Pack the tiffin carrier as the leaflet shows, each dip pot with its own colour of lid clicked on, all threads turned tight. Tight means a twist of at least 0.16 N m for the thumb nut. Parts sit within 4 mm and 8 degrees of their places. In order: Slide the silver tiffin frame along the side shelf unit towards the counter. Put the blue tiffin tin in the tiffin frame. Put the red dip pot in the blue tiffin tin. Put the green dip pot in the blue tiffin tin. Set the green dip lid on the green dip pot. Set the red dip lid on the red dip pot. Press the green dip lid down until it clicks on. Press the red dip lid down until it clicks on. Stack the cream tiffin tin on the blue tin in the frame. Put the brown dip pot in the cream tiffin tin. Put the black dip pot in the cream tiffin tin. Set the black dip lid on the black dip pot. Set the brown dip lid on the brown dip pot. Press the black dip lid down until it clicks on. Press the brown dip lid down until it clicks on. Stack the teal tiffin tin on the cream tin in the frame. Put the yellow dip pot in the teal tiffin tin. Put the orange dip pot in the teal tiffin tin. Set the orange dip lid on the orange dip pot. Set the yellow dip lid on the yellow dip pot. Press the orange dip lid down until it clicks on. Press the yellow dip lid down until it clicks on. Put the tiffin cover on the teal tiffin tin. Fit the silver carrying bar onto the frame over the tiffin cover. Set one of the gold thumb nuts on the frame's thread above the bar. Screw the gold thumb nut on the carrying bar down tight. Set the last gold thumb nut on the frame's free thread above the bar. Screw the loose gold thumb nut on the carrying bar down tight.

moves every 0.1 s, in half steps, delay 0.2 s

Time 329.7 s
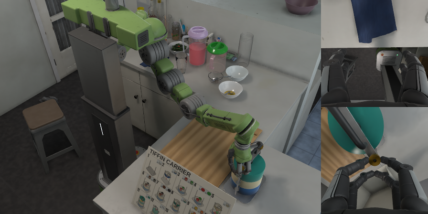C541 R567761447500600500520500402022t518482646i518520646m482505642r482493642e525724505 L459774713500600500575500433126t518574647i518426647m482426647r482574647e420739652

hold
hold
Rt500506498i500491497m500498499r500502499
R498498500500492500500t500501500i500500501m500499500r500501500
R497498494500456500500t500499500i500501500m500501500r500499500
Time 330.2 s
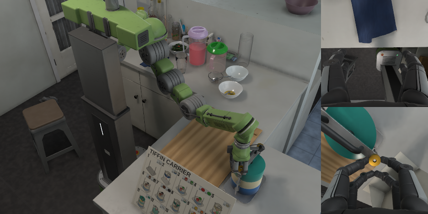C541 R567761447500600500500500400022t518482646i518520646m482505642r482493642e524725506 L459774713500600500575500433126t518574647i518426647m482426647r482574647e420739652

R500498488502416500500t500499500i500502500m500502500r500498500
R502498486500394500500t500498499i500501499m500503500r500497500
R506498485500390500500t500497499i500502499m500503500r500497500
R508498489500390500500t500497500i500503500m500503500r500497500
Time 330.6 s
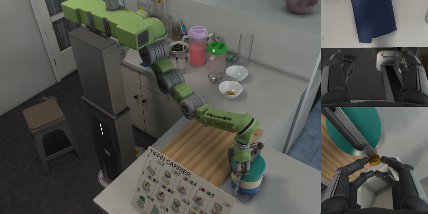C541 R567761446500600500529501404026t518480647i518522647m482507643r482492643e525723505 L459774713500600500575500433126t518574647i518426647m482426647r482574647e420739652

R511498490500390500500i500502500
R511498494500390498500t500500501i500500501m500508502r500493502
R514498496500390498500i500499500m500510503r500491503
R514498500500390500500m500510503r500491503
